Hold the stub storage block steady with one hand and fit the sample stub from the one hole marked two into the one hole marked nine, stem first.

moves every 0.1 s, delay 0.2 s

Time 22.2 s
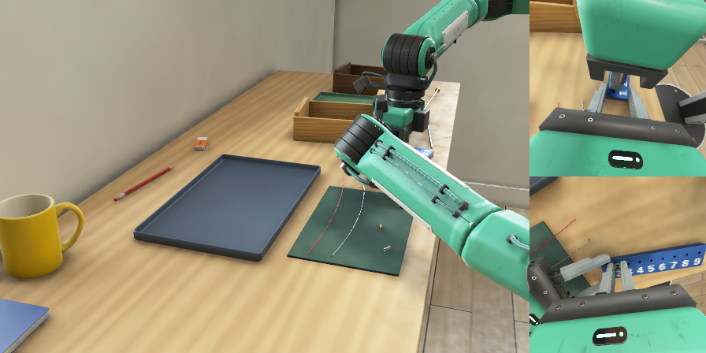C523 R563604497501600500553500585012e621529567 L563605494544556570585500447040e585586375

R502491501
R503491504
R506492509
R512493518
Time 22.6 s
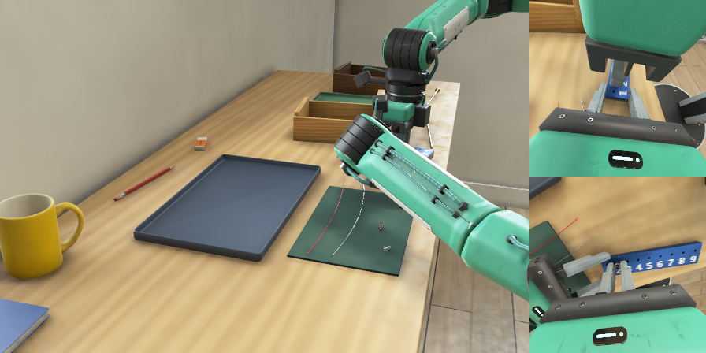C523 R564601497501600500553500585012e622528567 L563605494544556570585500447040e585586375

R519495528
R524497537 L502499501
R526498541
R526499540
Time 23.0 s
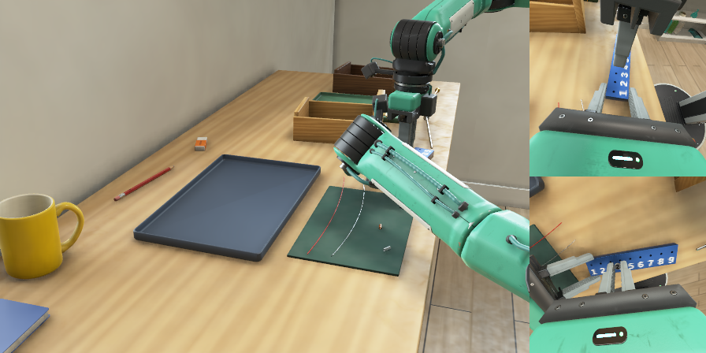C523 R569599506500600500553500585012e626526575 L563605494544556570585500447040e585586375

R524500537
R518501527
R513502519
R508503510
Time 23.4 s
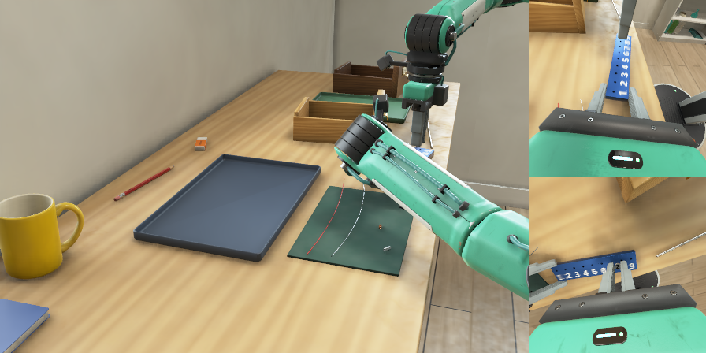C523 R579599522500600499553500585012e639525590 L563605494544556570585500447040e585586374

R504503505
hold
hold
hold
